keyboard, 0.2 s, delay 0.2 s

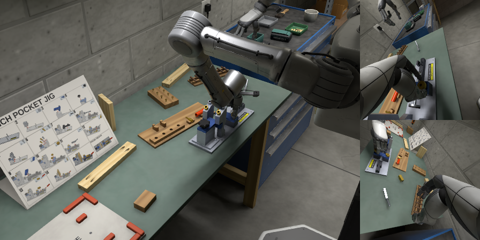R 315 750 1665, 0 100 0, -93 0 -37, 51, tips 13 17 134, 25 85 136, 7 85 135, -11 44 71. L 221 883 1256, 1 100 0, -15 0 -99, 17, tips 15 -27 134, 16 -74 135, 7 -47 80, -11 -43 71. Base. Camera 1806, 0 59 81, 100 0 0

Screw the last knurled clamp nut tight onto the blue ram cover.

R> x1 L> a1 s1 q15 x1
